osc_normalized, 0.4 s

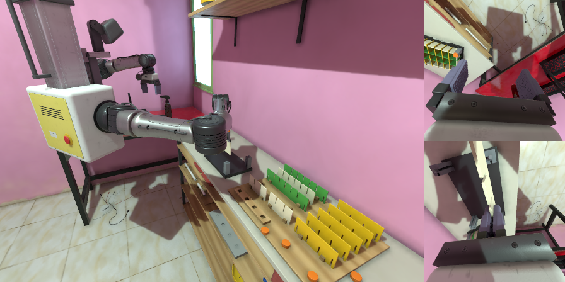R 353 -496 171, 0 -1 -100, -81 59 0, 2. L 449 12 336, 0 0 -100, 0 100 0, 94. Base. Camera -442 -883 557, 80 44 -41, 48 -88 -1

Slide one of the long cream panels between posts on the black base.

[0.039, 0.116, -0.195, 0.000, 0.000, 0.000, 0.99, 0.000, 0.000, 0.000, 0.000, 0.000, 0.000, -1.00, 0.000, 0.000, 0.000]
